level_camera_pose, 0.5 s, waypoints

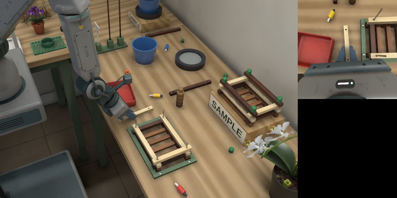R -52 811 773, 50 83 26, 49 -2 -87, 13. Base. Camera 828, 1 69 72, 100 -1 0
R487703443550583526549498413013 B500500500

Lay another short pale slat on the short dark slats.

R488695442549583527550498413000
